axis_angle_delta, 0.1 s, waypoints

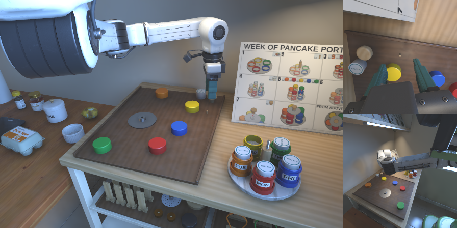R 859 -138 109, -1 0 -100, -94 -35 1, 56. Base. Camera 51 -287 531, 79 31 -54, 33 -94 -5

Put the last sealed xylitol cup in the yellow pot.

position: 9.1 4.3 -2.0; rotation: -0.11 -0.35 -0.93 1.6
base: 0.0 0.0 0.0
